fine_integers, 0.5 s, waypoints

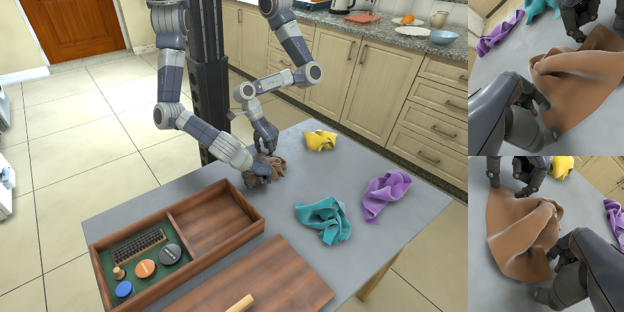R 469 -143 16, 0 0 -100, 9 100 0, 22, tips 15 21 124, 15 72 125, 6 43 74, -10 40 67, -22 39 60. L 355 -26 15, 0 0 -100, -97 -25 0, 16, tips 15 -25 124, 15 -68 125, 6 -44 74, -10 -40 66, -22 -39 60. Base. Camera 954 -519 654, -65 39 -65, 53 85 -3
46863,-14339,1578,-1476,-31380,-42,2193,1523,2093,12423,1502,7230,12546,622,4343,7448,-1019,4013,6651,-2163,3895,5989,35548,-2615,1473,-24867,19170,-72,1560,1520,-2515,12413,1547,-6798,12507,645,-4352,7432,-998,-4003,6610,-2163,-3911,5985,0,0,0

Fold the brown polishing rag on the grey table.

46821,-14371,1506,-1499,-31374,-46,987,1533,2868,12425,1514,6227,12558,604,4363,7392,-1024,4015,6580,-2140,3896,5999,35576,-2586,1325,-24854,19167,-40,644,1508,-3182,12420,1537,-6206,12518,641,-4349,7466,-1005,-3984,6637,-2144,-3918,5987,7,21,0
